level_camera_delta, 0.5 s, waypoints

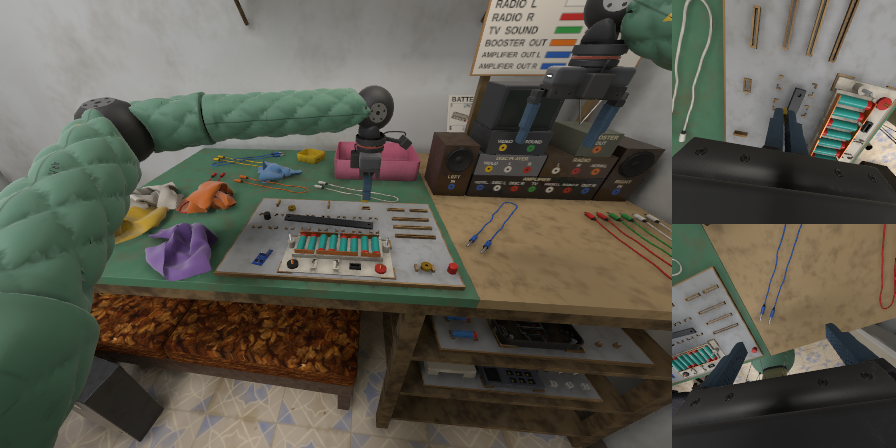R 435 144 499, 0 100 0, 98 0 -21, 110. L 79 310 579, 0 100 1, -8 1 -100, 5. Base. Camera 1231, 0 57 82, 100 0 0

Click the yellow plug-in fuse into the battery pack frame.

R500500500 L467509331499500500495 B500500500
